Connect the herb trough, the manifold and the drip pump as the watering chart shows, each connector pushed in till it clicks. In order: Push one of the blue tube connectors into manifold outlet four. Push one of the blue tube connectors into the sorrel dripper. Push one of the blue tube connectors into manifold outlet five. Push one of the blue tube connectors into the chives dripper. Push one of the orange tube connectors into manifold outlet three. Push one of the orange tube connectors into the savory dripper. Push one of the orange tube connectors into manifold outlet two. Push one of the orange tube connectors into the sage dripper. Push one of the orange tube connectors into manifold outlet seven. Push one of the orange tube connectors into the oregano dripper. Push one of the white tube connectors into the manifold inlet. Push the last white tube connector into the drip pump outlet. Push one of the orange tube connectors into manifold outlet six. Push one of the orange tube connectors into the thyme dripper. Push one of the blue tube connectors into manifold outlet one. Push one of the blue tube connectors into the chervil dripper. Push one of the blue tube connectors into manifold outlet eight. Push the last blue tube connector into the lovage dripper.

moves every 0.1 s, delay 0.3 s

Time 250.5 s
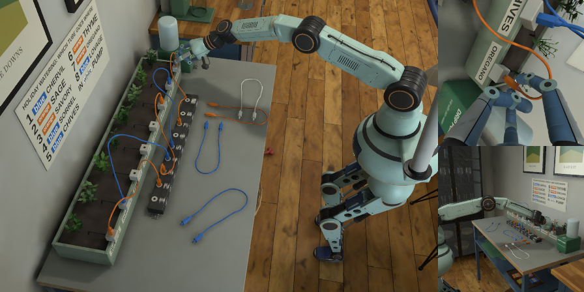C551 R461773596417556498444418509027t500526609i517509646m483510647e583711555

R498495500
hold
hold
hold
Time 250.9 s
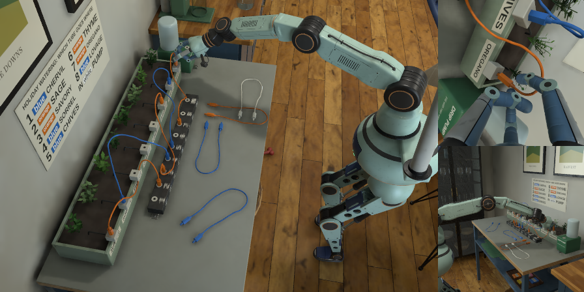C551 R459769596417556498444418509027t500526609i517509646m483510647e583711554

Rt500502497i493497501m507496501
Ri486493493m514492493
Ri486493492
Rt500500499i487492492m514492492
Ri487494491m514494491
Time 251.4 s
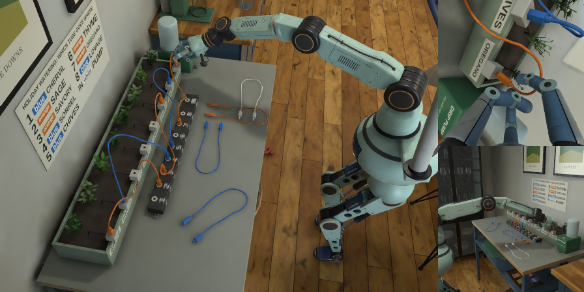C551 R459769596417556498444418509025t500526609i516509647m484509647e583711554

Ri486495491
R501501500500500499500t500500498i485497491
Rm513497492
hold
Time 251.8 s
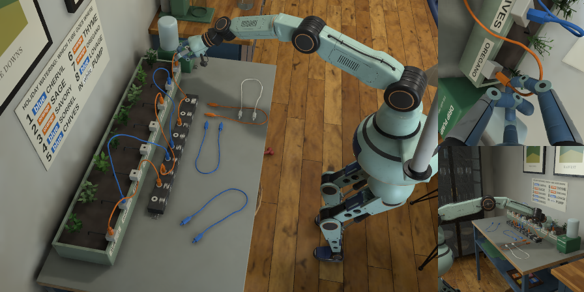C551 R459769596417556498444418509013t500527606i509502643m492503643e583711554

hold
R499502500
R497504500
R498507499
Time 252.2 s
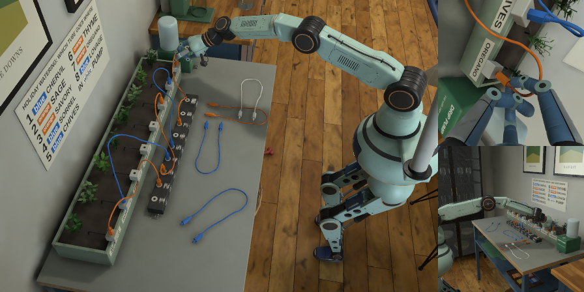C551 R459769596418557498443418509013t500527604i508502642m492502643e583711554

R499511499
R499514500
R499516500
R500518499
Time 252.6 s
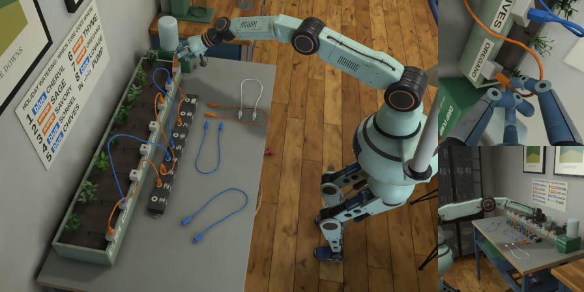C551 R459770596417556498444418508013t500527604i508503642m492504643e583713554

R499517499t500499499
R500515499
R500513499
R499504499t500500501
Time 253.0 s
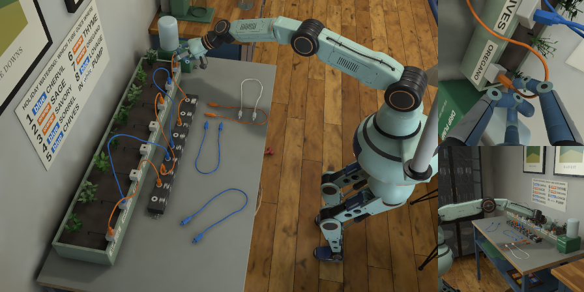C551 R459772596417556499444417508017t500527604i508508643m492509643e582714555

R499496499
R499495499t500501502
hold
hold
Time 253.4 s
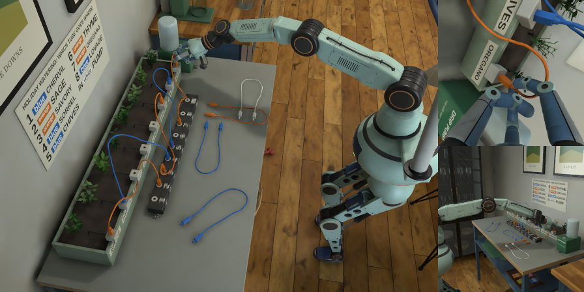C551 R459772596417556498444418509016t500527604i508507643m492508643e582714555

hold
Rt500498500i504503500m497502499
Ri506504499m494504499
Rt500499501i506504499m494504499
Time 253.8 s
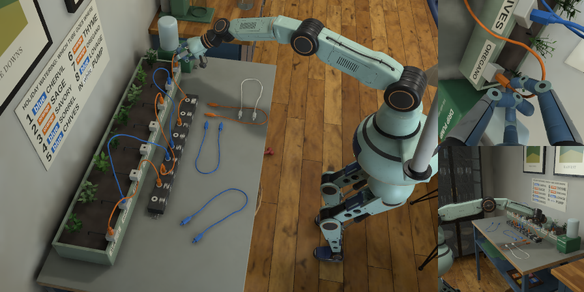C551 R458771596418557498443418509013t500527605i507503642m491504643e582714554

Ri507504499m493503499
Rt500500501i509505501m492505500
Rt500500502i512507504m489507503
Ri514509505m486509505
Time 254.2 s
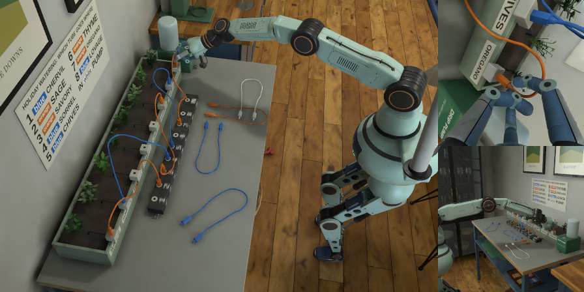C551 R458771596418557498443418509020t500526606i512506641m486507641e582713554

Rt500500502i514509504m486509504
Rt500500502i513508503m487508503
Ri512507501m490506501
hold
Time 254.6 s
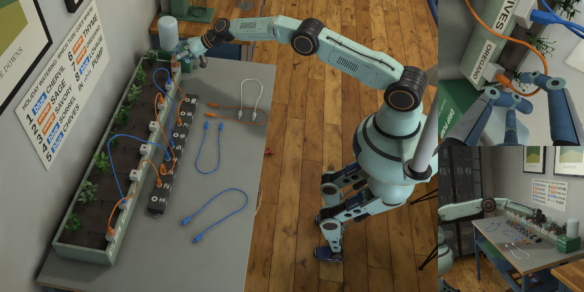C551 R458771596418557498443418509041t500526608i525514645m473515645e582713554

Ri505503500
hold
hold
R508493501
